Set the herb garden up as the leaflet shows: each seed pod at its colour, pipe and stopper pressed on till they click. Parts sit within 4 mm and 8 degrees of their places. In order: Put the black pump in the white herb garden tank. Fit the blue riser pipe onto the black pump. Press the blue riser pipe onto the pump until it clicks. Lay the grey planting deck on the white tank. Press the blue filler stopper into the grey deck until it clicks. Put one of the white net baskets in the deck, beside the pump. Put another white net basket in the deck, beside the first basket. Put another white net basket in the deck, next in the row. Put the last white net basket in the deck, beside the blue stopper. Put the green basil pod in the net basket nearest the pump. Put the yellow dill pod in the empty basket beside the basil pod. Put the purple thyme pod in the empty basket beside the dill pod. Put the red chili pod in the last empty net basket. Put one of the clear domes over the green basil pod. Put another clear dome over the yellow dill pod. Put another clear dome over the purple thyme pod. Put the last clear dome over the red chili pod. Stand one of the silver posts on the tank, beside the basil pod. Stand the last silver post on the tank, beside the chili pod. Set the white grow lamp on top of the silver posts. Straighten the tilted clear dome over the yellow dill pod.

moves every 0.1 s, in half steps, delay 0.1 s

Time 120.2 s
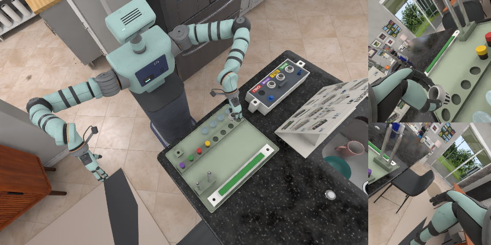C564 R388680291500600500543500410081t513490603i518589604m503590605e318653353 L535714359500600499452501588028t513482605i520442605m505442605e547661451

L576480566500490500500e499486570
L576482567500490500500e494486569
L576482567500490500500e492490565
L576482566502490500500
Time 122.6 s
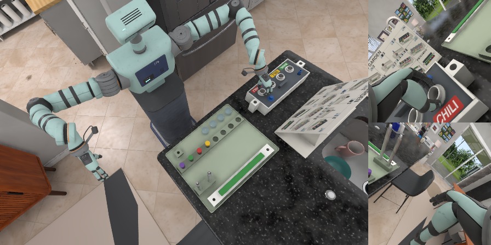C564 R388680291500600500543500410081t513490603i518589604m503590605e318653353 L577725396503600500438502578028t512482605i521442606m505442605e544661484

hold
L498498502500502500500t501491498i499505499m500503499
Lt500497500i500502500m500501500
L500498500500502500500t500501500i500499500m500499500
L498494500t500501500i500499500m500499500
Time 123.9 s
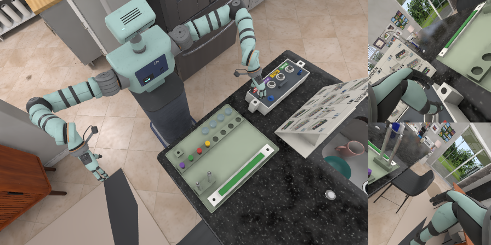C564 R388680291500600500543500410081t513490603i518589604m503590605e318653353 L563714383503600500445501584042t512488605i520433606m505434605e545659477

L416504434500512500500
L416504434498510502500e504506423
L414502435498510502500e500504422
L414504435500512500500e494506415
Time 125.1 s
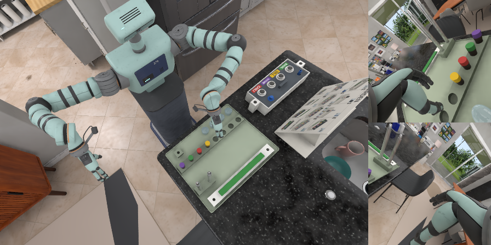C564 R388680291500600500543500410081t513490603i518589604m503590605e318652353 L507719336501600500467500594042t512488605i520433605m505433605e537664422

L419502436498512500500
L419502436498512500500
L421502437498510500500e431510437
L426502442498508502500e431508445
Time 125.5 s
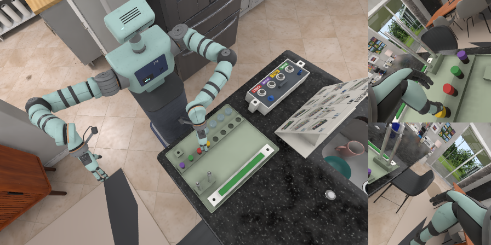C564 R388680291500600500543500410081t513490603i518589604m503590605e318652353 L488720321501600501475500597042t512488605i520433605m505433605e524667405

L443500455498508502500
L463498469498506500500
L483498487
hold
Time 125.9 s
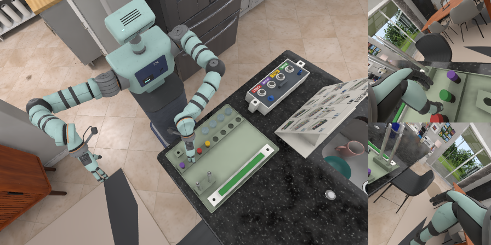C564 R388680290500600500543500410081t513490603i518589604m503590605e318653353 L475722310500600501481499598042t512488605i520433605m505433605e511669396

hold
hold
hold
hold
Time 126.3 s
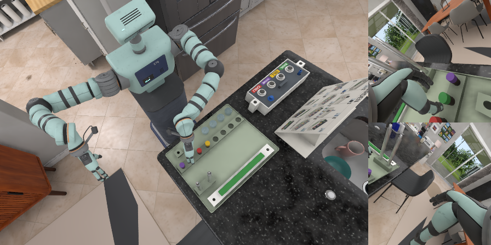C564 R388680291500600500543500410081t513490603i518589604m503590605e318653353 L475722309500600500481500598042t512488605i520433605m505433605e510669395

L501518504t500495500i500505500m500505500
L501540504498500500500
L503544503t500495500i500505500m500505500
L503534503t500495500i500504500m500505500
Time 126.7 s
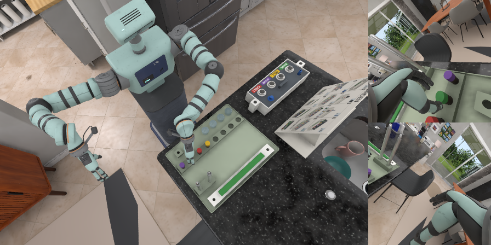C564 R388680291500600500543500410081t513490603i518589604m503590605e318653353 L474726309500600500481500598036t513485605i520437605m505437605e510672395

L501518504t500495500i500504500m500505500
Lt500495500i500504500m500505500
Lt500495500i500504500m500505500
Lt500495500i500504500m500505500
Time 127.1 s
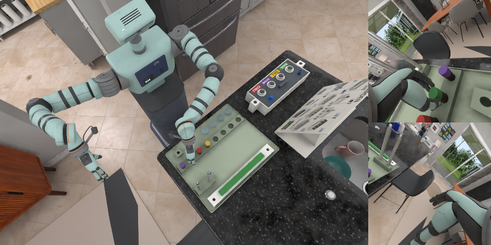C564 R388680291500600500543500410081t513490603i518589604m503590605e318653353 L475732309500600500481500598025t513480605i520442605m505443605e510675395

Lt500500499i500504500m500501499
Lt500496499i500501500m500502499
Lt501491497i500502499m500503498
L501498504t501487497i499503499m500505499
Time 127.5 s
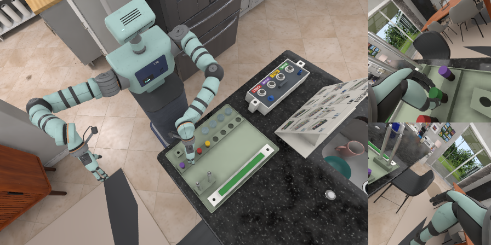C564 R388680291500600500543500410081t513490603i518589604m503590605e318653353 L475731309500600500481500598022t513479605i520444605m505445605e510675395

Li499504499m500505498
hold
Li500505499
L500492502
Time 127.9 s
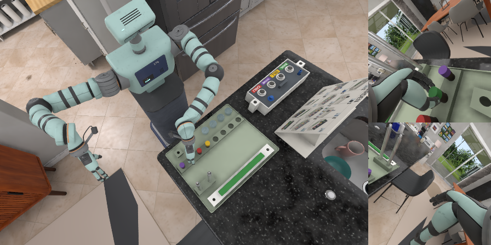C564 R388680291500600500543500410081t513490603i518589604m503590605e318653353 L475732309500600499481501598020t513476604i520443605m506445605e511676395

L500472502
L501450504
L506434511
L516428517500498500500
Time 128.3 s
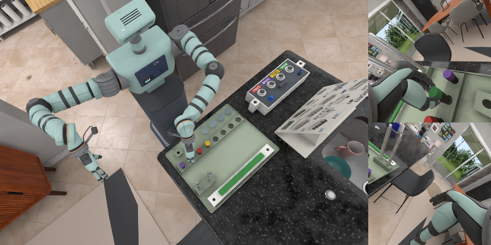C564 R388680291500600500543500410081t513490603i518589604m503590605e318653353 L475724309500600499481501598019t513476604i520444605m506445605e511673395

L533436530500494500500
L551446544500488500500
L570464559500484500500
L580482569500484500500e562474558
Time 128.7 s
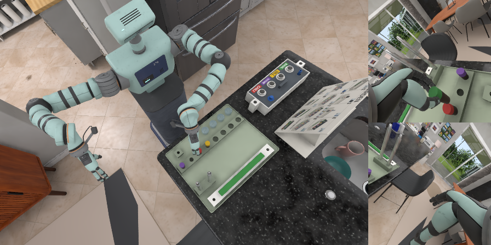C564 R388680291500600500543500410081t513490603i518589604m503590605e318653353 L484712317500600499475501597019t513476604i520444605m506445605e518664401

L585490572502484500500
L585490572502484500500
L585492572502486502500
L585492572502486502500
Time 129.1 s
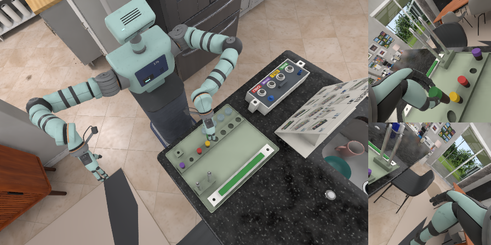C564 R388680291500600500543500410081t513490603i518589604m503590605e318653353 L502710332500600499463501593019t513476604i520444605m506445605e532659416

L585492572502484500500
L587492571502484500500
L585492572502486500500
L585492572500486500500
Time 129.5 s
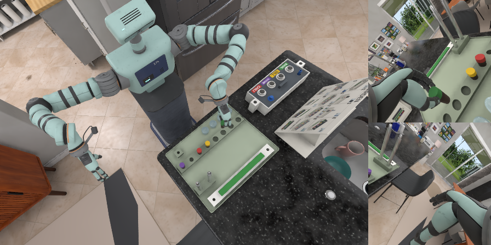C564 R388680291500600500543500410081t513490603i518589604m503590605e318653353 L521708348500600499453501588019t513476604i520444605m506445605e542658434

L585492572500484500500i499506498
L585492572502484500500
L585490570502486500500
L585490570502486500500
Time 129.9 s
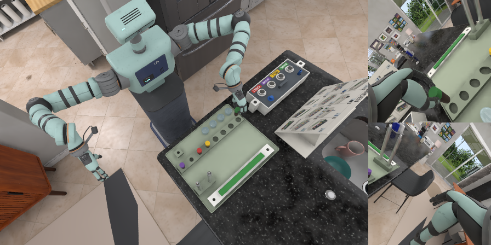C564 R388680291500600500543500410081t513490603i518589604m503590605e318653353 L540707363500600499443501582019t513477604i520444605m506445605e546657453

L583490570500486500500
L583490570500486500500
L583490570500484500500
L583492570502484498500
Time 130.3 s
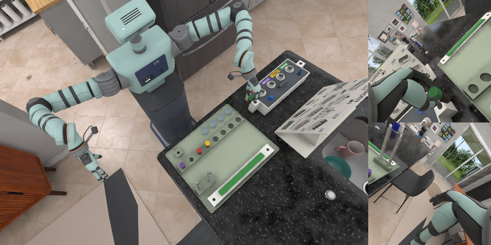C564 R388680291500600500543500410081t513490603i518589604m503590605e318653353 L558705379500600499435501576019t513477604i520444605m506445605e546657470

L583492570502486500500
L582490568500486500500
L582490568500484500500
L583490570500484498500
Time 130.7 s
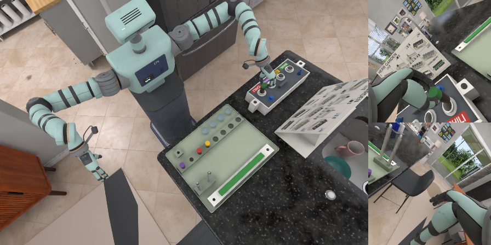C564 R388680291500600500543500410081t513490603i518589604m503590605e318653353 L577704394500600499426500568019t513477604i520444605m506445605e543656482

L583490570500486498500
L582490568502486500500
L582490568502486500500
L582490568500486498500
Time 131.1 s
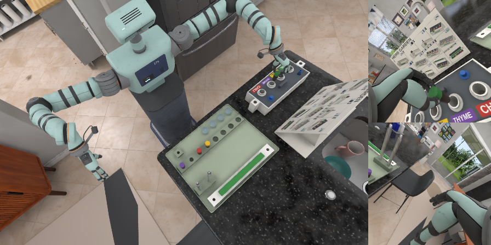C564 R388680291500600500543500410081t513490603i518589604m503590605e318653353 L596702410500600500419500559019t513477604i520444605m506445605e541656489

L582490568500484498500t502490498
L580492569500484500500e502498491
L578500565500486498500
L568508557502486498500
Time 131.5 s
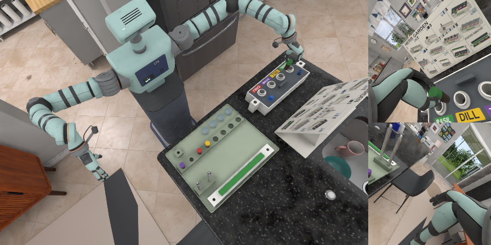C564 R388680291500600500543500410081t513490603i518589604m503590605e318653353 L614701425499600499413500549019t513477605i520444605m506446605e541656489

L541524536
L516532515
L503520503
hold
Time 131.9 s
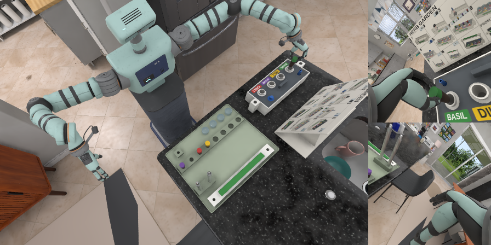C564 R388680291500600500543500410081t513490603i518589604m503590605e318653353 L622707432500600500411500545019t513477605i520444605m506446605e542659487

L496498499
hold
hold
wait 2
L496496499
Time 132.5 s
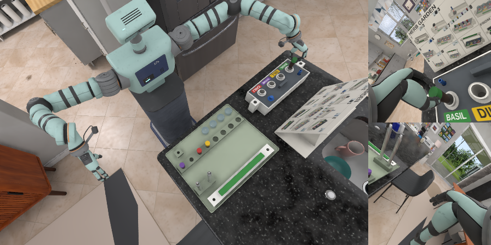C564 R388680291500600500543500410081t513490603i518589604m503590605e318653353 L622707432500600500411500545019t513477605i520444605m506446605e542659487

hold
hold
hold
L498506502496500499500
L500516502
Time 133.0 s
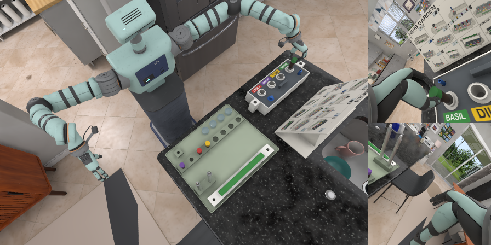C564 R388680291500600500543500410081t513490603i518589604m503590605e318653353 L622707432500600500411500545019t513477605i520444605m506446605e542659487

L500526502496500501500
L498534500
L498538500
L498538500
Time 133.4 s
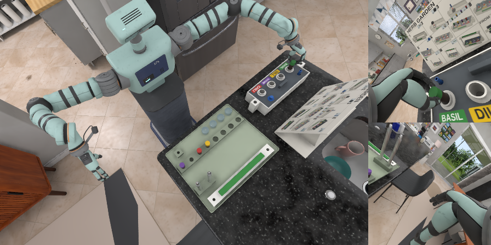C564 R388680291500600500543500410081t513490603i518589604m503590605e318653353 L622713432500600497411501545019t513477605i520444605m506446605e542660487

L498532502t501489497m500504499
L498526502
L498512502
hold
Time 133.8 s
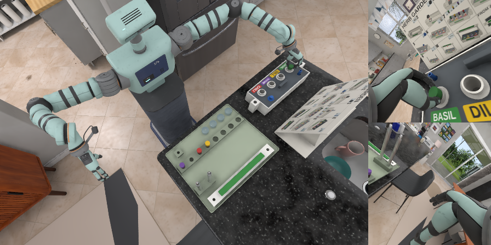C564 R388680291500600500543500410081t513490603i518589604m503590605e318653353 L622721431500600497411501545019t513477605i520444605m506445605e543662486

L496496501
hold
Lt500492498i499504499m500503499
Lt500497500i500501500m500501500
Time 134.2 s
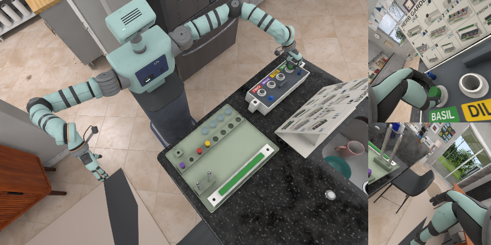C564 R388680291500600500543500410081t513490603i518589604m503590605e318653353 L622722432500600497411501545019t513477605i520444605m506445605e543663486

L498498502500502500500t500501500i500499500m500499500
Lt500501500i500499500m500499500
L498492500500502498500t500502500i500498500m500498500
L498470500t500502500i500498500m500497500
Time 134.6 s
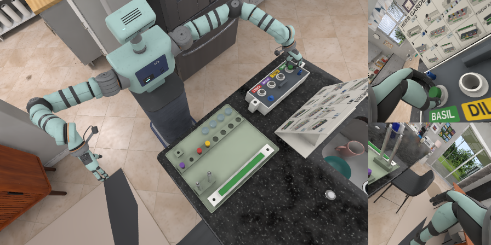C564 R388680291500600500543500410081t513490603i518589604m503590605e318653353 L622722432500600497411501546023t513479605i521443605m506444605e543663486

L493448497500502500500t500506500i500494500m500494500
L476444485500504500500t500509500i500491500m500491500
L456454467500508500500i500494500
L436476450502512500500
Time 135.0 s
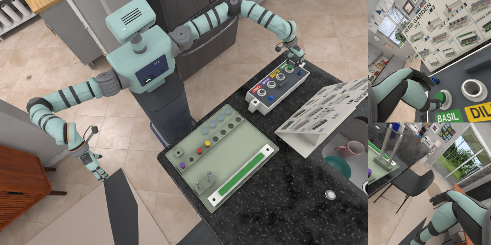C564 R388680291500600500543500410081t513490603i518589604m503590605e318653353 L620714430501600497412502548034t513484605i521437605m506438605e542660488

L424494441502514500500
L419502436500516502500m499499500
L417506436500516502500
L417506436498514500500
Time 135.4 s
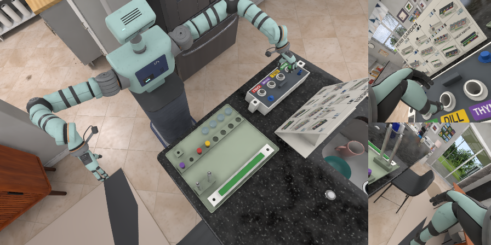C564 R388680291500600500543500410081t513490603i518589604m503590605e318653353 L604711417501600498418502557042t513488605i521434605m506434606e541658490

L419504436498514500500
L419504436500514502500e509498476
L416504434500514502500e510496469
L417504436500514500500
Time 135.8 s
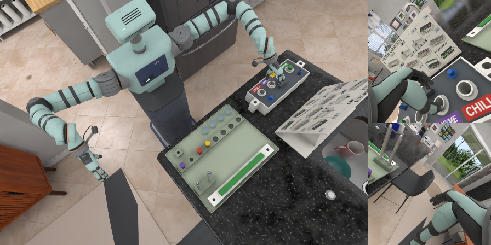C564 R388680291500600500543500410081t513490603i518589604m503590605e318653353 L587713402501600498424502565042t513488605i521434605m505433606e542658487

L419506436500514500500
L419504436500514502500
L419504438500514502500
L419504438500516500500
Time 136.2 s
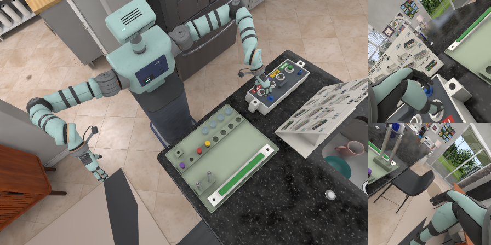C564 R388680291500600500543500410081t513490603i518589604m503590605e318653353 L568715387500600499432501573042t513488605i521434605m505433606e545659478

L419504436500516500500
L419504436500514500500
L419504438500514500500
L419504438500514500500e498502427
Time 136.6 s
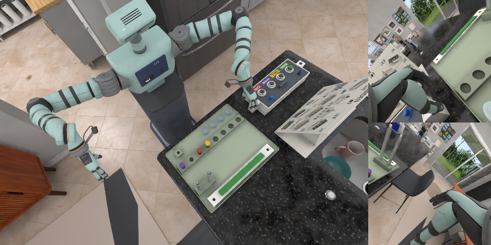C564 R388680291500600500543500410081t513490603i518589604m503590605e318653353 L551716372501600499440501580042t513488605i521434605m505433606e547661464

L419504436498514500500
L419506438498514500500
L421504437500514500500
L421504437500514500500
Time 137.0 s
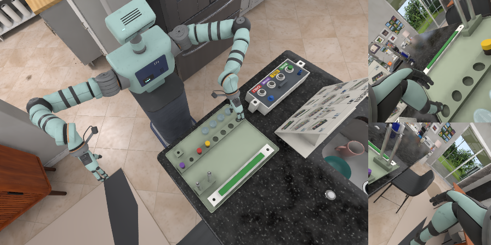C564 R388680291500600500543500410081t513490603i518589604m503590605e318653353 L533718357501600499449501586042t513488605i521434605m505433606e546662447

L419504438500514500500
L419504438500514502500
L421504437498514500500
L424504441498514500500
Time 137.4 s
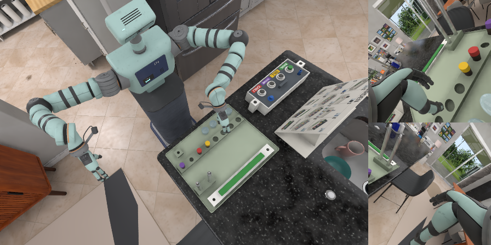C564 R388680291500600500543500410081t513490603i518589604m503590605e318653353 L515720342500600500459500591042t513488605i521434605m505433606e541664429

L429504448500512500500
L446502458498510500500e465504452
L463500473498508500500
L481498490
